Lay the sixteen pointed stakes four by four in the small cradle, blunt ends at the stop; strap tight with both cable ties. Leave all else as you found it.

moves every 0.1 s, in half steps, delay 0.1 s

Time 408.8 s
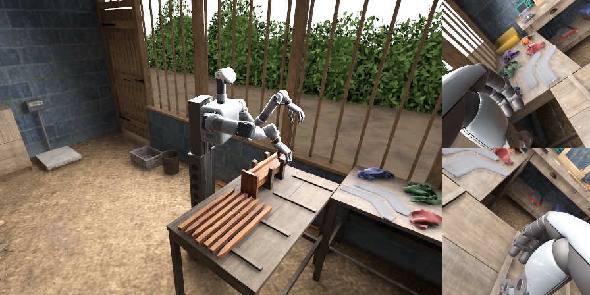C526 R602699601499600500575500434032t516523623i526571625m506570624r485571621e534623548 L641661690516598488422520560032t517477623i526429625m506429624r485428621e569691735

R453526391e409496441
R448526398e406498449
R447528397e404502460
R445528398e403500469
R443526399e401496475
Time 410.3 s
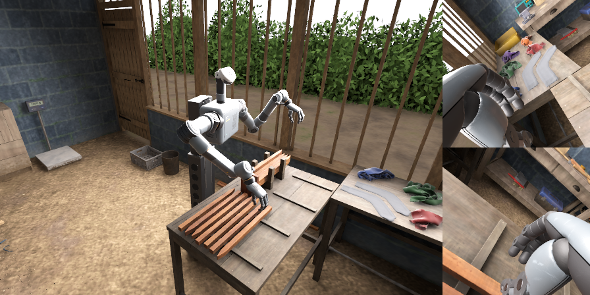C526 R553721520500600500575500434032t516523623i526571625m506570624r485571621e463619534 L641661690516598488422520560032t517477623i526429625m506429624r485428621e568690735

R443550428499500502500
R457564445
R477562470
R491548489
R497526501500500500500e516510494
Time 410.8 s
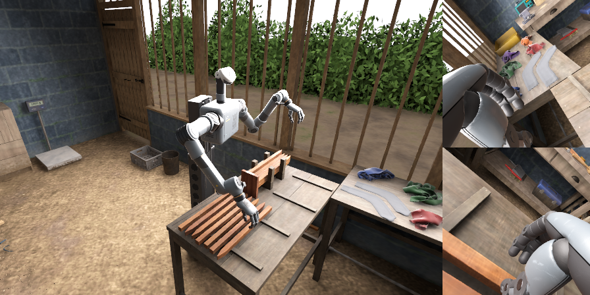C526 R541735505500600500575500434032t516523623i526571625m506570624r485571621e461622534 L641661690516598488422520560032t517477623i526429625m506429624r485428621e568690735

hold
hold
hold
R500514500
R500530500500498500500
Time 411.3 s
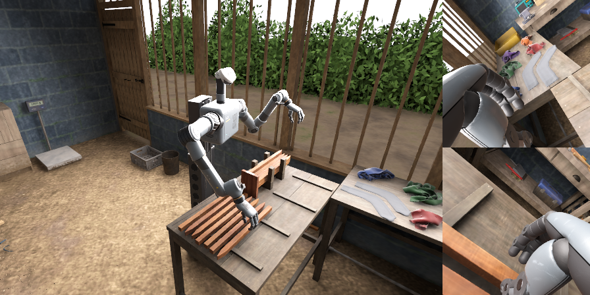C526 R541738506500600500575500434032t516523623i526571625m506570624r485571621e463624533 L641661690516598488422520560032t517477623i526429625m506429624r485428621e569690735

R502534497
R505528496
R506514499
Rt501501500
hold
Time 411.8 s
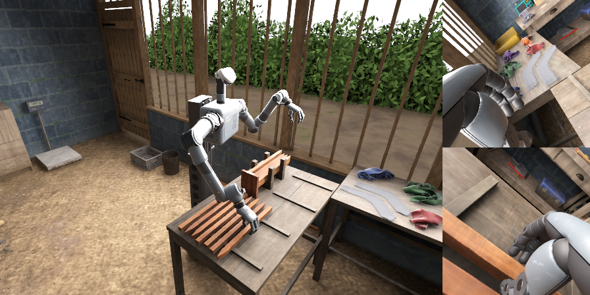C526 R542744505500600500576500435032t516522623i526571625m506570624r485571621e466628532 L641661690516598488422520560032t517477623i526429625m506429624r485428621e569690735

hold
Rt500505500i499495500m500495500r501494500
Rt500510500i499489500m500490500r501489500
Rt500503499i500498499m500501500r500495500
Rt501512497i500496498m500501499
Rt503525491i499490496m500498498
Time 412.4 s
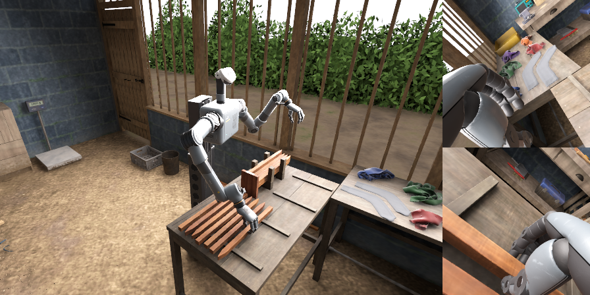C526 R542744505500600500576500435024t517526623i525566624m506567624r486565622e466628532 L641661690516598488422520560032t517477623i526429625m506429624r485428621e569690735

Rt504532487i499484494m500493497r500498499
Rt503529488i499483494r500494498
Rt504530488i498479493m500490497r501492497
hold
R498498499
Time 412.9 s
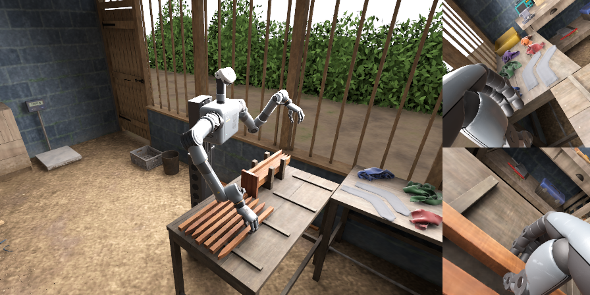C526 R542744505500600500576500435019t517530622i525566624m506566623r486565621e466628532 L641661690516598488422520560032t517477623i526429625m506429624r485428621e569690735

R500486500t504531487
R502466501
R506440509500496500500
R509416518500492500500
R519402532500486500500
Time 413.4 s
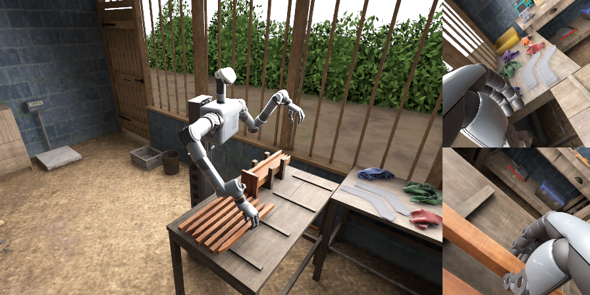C526 R543735506500600500577500437019t517530623i525565624m506565623r486565621e464624533 L641661690516598488422520560032t517477623i526429625m506429624r485428621e569690735

R528400545500480500500
R534400554500476500500
R537404556500474500500
R541410561500468500500
R545418569500460500500
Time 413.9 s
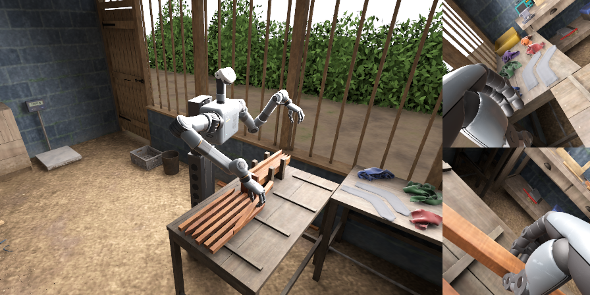C526 R551708519500600500589500454019t517530623i525565624m506565623r486565621e453615540 L641661690516598488422520560032t517477623i526429625m506429624r485428621e569690735

R549438571500454500500
R550464572500450500500
R551484571500446500500
R551496568500446500500
R551498568498446499500
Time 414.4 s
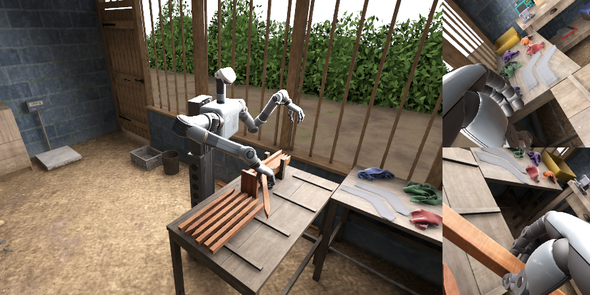C526 R564697539500600500600500499019t517530623i525565624m506565623r486565621e456613539 L641661690516598488422520560032t517477623i526429625m506429624r485428621e569690735

R551498568498444499500e568494478
R549500567500444500500
R550498565500446500500
R549500567499446502500
R549498567500446500500
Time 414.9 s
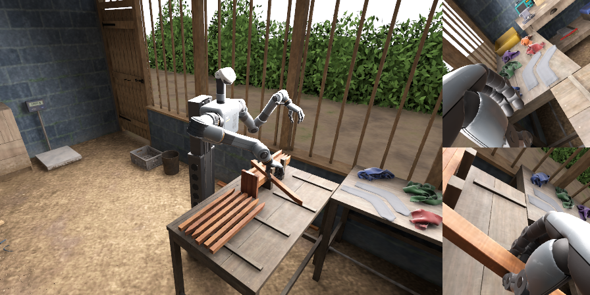C526 R578697557500600500587500549019t517530623i525565624m506565623r486565621e475613533 L641661690516598488422520560032t517477623i526429625m506429624r485428621e568690735

R547498570500444500500
R541498568500444500500r500495499e584512501
R534498568500446500500e576514505
R525498570498446499500e569518508
R518500570500446500500e567520511
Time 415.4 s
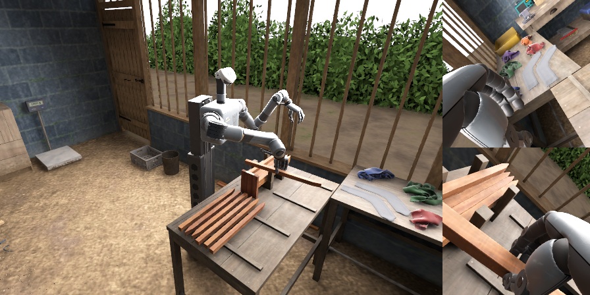C526 R589697576499600500551500586019t517530623i525565624m506565624r486565621e497616532 L641661690516598488422520560032t517477623i526429625m506429624r485428621e568690735

R514498569500444500500e571520516
R510498567500446500500e564518519
R510500567500446500500e570520525
R509500569500446500500e569520530
R511498570500446500500e572520536
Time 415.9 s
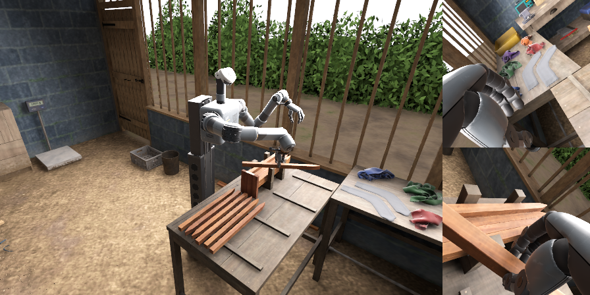C526 R592697595500600500501500600019t517530623i525565624m506565624r486565621e516621537 L641661690516598488422520560032t517477623i526429625m506429624r485428621e569691735

R511498570500446500500e570518542
R509500569500446500500e570516550
R508500570500446500500e569516556
R504498573498446499500e562512558
R489500582498446499500e553512557
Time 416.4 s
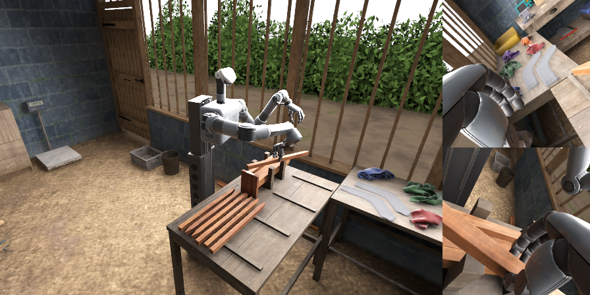C526 R595697614500600500451500587019t517530623i525565624m506565624r486565621e536626549 L641661690516598488422520560032t517477623i526429625m506429624r485428621e569691735

R468504591500450500500e547508556
R461526583500460500500e537512549
R467558557500474500500e527528535
R481570528501486498500e514536519
R492560509e507530512
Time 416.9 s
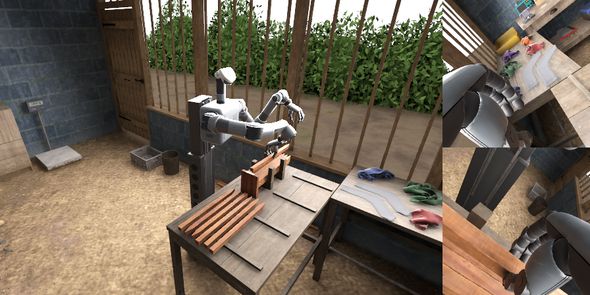C526 R587705634500600500423500564019t517530623i525565624m506565624r486565621e547631563 L641661690516598488422520560032t517477623i526429625m506429624r485428621e569690735

R497538501m500491496r500494498e502520504
R500514500
R499502502
hold
hold
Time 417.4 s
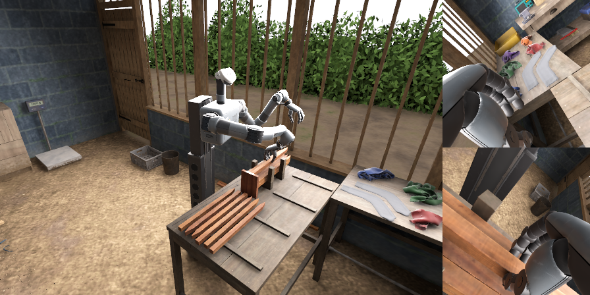C526 R587713634500600500422500563019t517530623i525565624m506565623r486564621e548635565 L641661690516598488422520560032t517477623i526429625m506429624r485428621e569691735

R493500507499500502500
R487502515498500503500
R486506514
R487510508
R492508502
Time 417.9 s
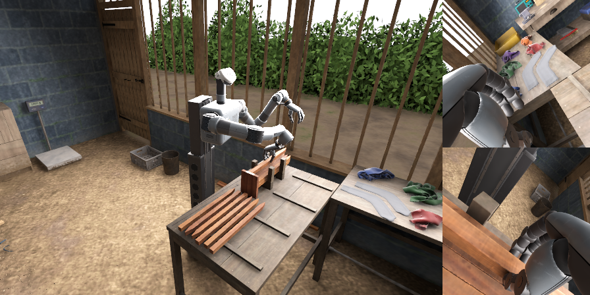C526 R585714637499600499422500563019t517530623i525565624m506565623r486564621e549636566 L641661690516598488422520560032t517477623i526429625m506429624r485428621e569691735

hold
hold
hold
R499500502t502524491i499486495m500493497r500496499
Rt501508498i500495499m500498499r500499500
R497500501504498505500t500499500i500501500m500501500r500501500
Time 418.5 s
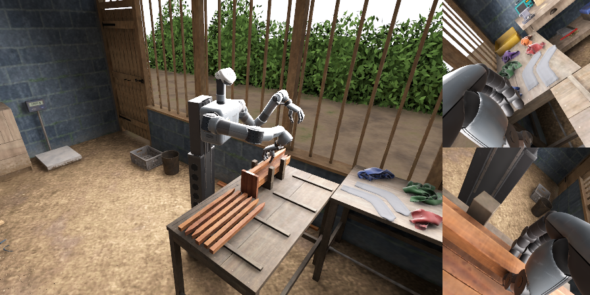C526 R584715637499600499422500563019t517530623i525565624m506565623r486564621e549637566 L641661690516598488422520560032t517477623i526429625m506429624r485428621e569691735

R497502501509500511500t500499500i500501500m500501500r500501500
R499504502515500520500t500499500i500502500m500502500r500502500
R499508502521500526500t500499500i500502500m500503500r500503500e505538518
R498512499523500530500t500496500i500503500m500504500r500505500
R499514497525502531500m500502500
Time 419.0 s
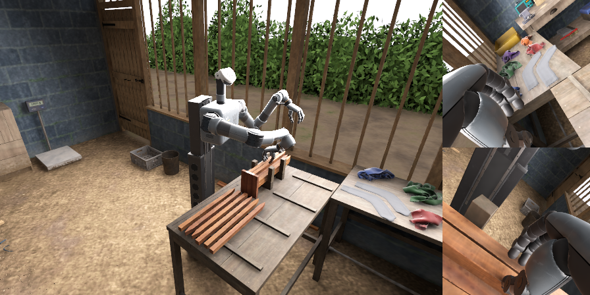C526 R583715637485598510423482561024t517527623i525567624m506568623r486567621e549643568 L641661690516598488422520560032t517477623i526429625m506429624r485428621e569691735

R498520499522500529500t500495500
R497522501516500523500
R497522501t501494501
R497516501499500502500t501492502
R494496501491500492500t501490503
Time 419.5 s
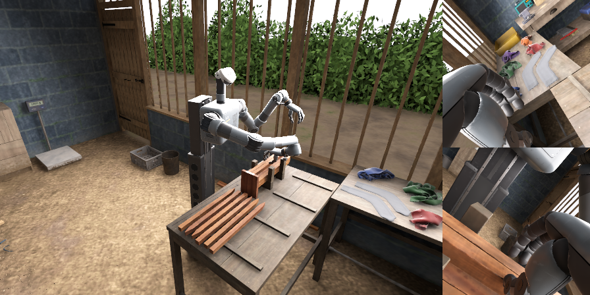C526 R585715636466591526430458557025t517528620i526569624m506570623r485571621e550651573 L641661690516598488422520560032t517477623i526429625m506429624r485428621e568691735

R494472501483502482500t500488503e497454469
R499436497475504469500t500494502e492414454
R506412487471508461500t499501500i500501500e482394444
R522422460473518465500t500504500m500501501e476412450
R542444430480528477500e470440456
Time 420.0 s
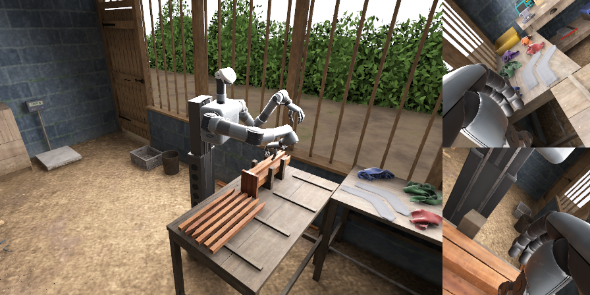C526 R585704635488599509425485565035t517518624i526570624m506570623r485571621e548635564 L641661690516598488422520560032t517477623i526429625m506429624r485428621e569691735

R545472405491542489500t500503500e456464447
R534494395497554498500e446482440
R515500399500560500500e434490434
R496500408500564500500e424486434
R486500416500566500500e419480441
